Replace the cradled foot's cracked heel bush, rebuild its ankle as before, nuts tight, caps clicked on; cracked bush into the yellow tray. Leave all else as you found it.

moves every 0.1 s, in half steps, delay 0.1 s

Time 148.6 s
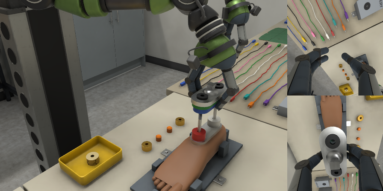C528 R535577385498600501426498567030t500475645i512522645m488522646e440515420 L565570448500600500528500404033t500525645i512476647m488475647e485524507

R496520498505500494500
R495520497506500492500
R495518497505500494500
R496516500505500496500
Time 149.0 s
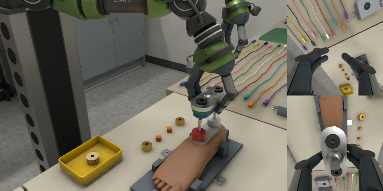C528 R535581385501600504426498567030t500475645i512522645m488522646e438515420 L565570448500600500528500404033t500525645i512476647m488475647e485524507

R498514499
R497514501
R497510501
hold
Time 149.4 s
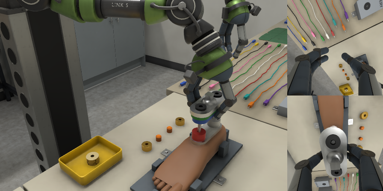C528 R535584385502600505426498567030t500475645i512522645m488522646e438515419 L565570448500600500528500404033t500525645i512476647m488475647e485524507

hold
hold
R496506498
R496516498
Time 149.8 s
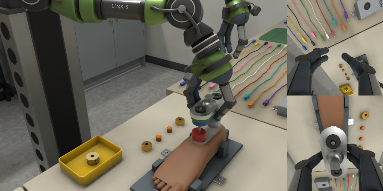C528 R535585385502600505426498567030t500475645i512522645m488522646e438515419 L565570448500600500528500404033t500525645i512476647m488475647e485524507

R496526498
R497528501
R497524501497500501500
R499518502495500504500
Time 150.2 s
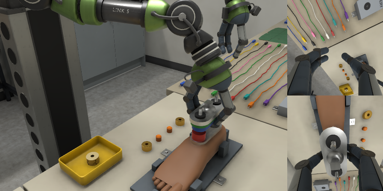C528 R535590385502600505426498567030t500476645i512522645m488522646e440514419 L566570449500600500528500404033t500525645i512476647m488475647e485524507

R499512502493500505500
R501508503493500505500t500519493i500486495m500486495
R500504504495500504500t500507498i500495499m500495499
Rt500499500i500501500m500501500
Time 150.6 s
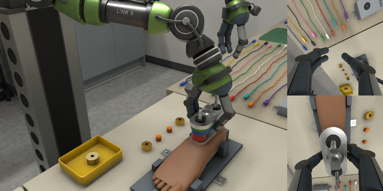C528 R535592385499600501426498567030t500475645i512523645m488523646e442513419 L565569448500600500528500404033t500525645i512476647m488475647e485524507

Rt500498500i500502500m500502500
R497500501t500497500i500503500m500503500
Rt500496500i500504500m500504500
Rt500488500i500511501m500511501
Rt500490500
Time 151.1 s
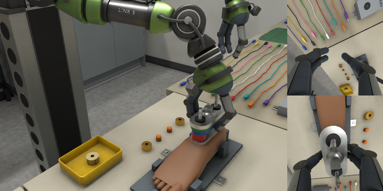C528 R535592385498600501426498567039t500471645i512527646m488527646e443513419 L565570448500600500528500404033t500525645i512476647m488475647e485524507

Rm500508500
Ri500504500m500504500
hold
hold
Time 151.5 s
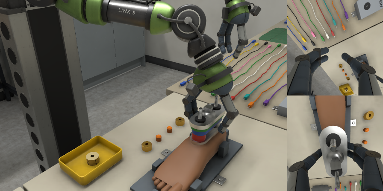C528 R535592385498600501426498567057t500462645i512537646m488536647e443513419 L565570448500600500528500404033t500525645i512476647m488475647e485524507

hold
hold
hold
R498500499
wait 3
R497492501
R497484501
R497466501
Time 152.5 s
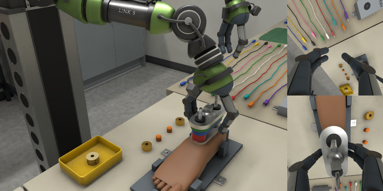C528 R535592385498600501426498567057t500462645i512537646m488536647e442513419 L565570448500600500528500404033t500525645i512476647m488475647e485524507

R496450500
R497438501
R497434501t500504500i500496500m500496500
R497434501t500512500i500488500m500488500
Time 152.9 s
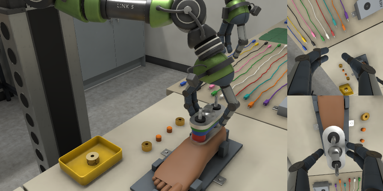C528 R535584385498600501426498567057t500462645i512537646m488536647e440514420 L565569448500600500528500404033t500525645i512476647m488475647e485524507

R490438502t500512500
R461448507500498500500t500509498i500493499m500493499
R423462515500496500500t500502500i500498500m500497500
R388484521501494503500t500507499i500494499m500494499
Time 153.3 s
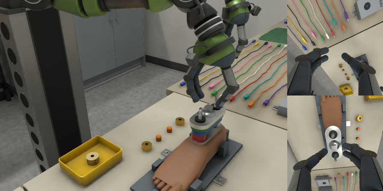C528 R532574386498600501426498567035t500474645i512526646m488526646e434517421 L566570448500600500528500404033t500525645i512476647m488475647e485524507

R371508524501492503500t500518494i500485496m500485496
R371538524503490504500t500503500i500498500m500497500
R381562522t500494502i500503501m500504501
R402586520504492502500
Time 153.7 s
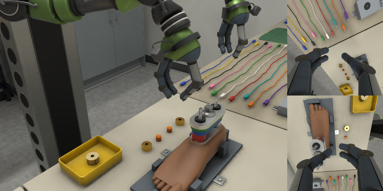C528 R512576390497600502423497563018t500483643i512519645m488518645e415523426 L565569449500600500528500404033t500525645i512476647m488475647e485524507

R423598515502492501500i500504501
R448598509502492501500
R468588506501494503500
R483568503
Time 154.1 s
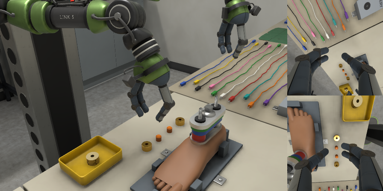C528 R500592392496600503420495560032t500474645i512524646m488524646e406525429 L565569448500600500528500404033t500525645i512476647m488475647e485524507

R492548503500496500500
R496526503
hold
R497502501
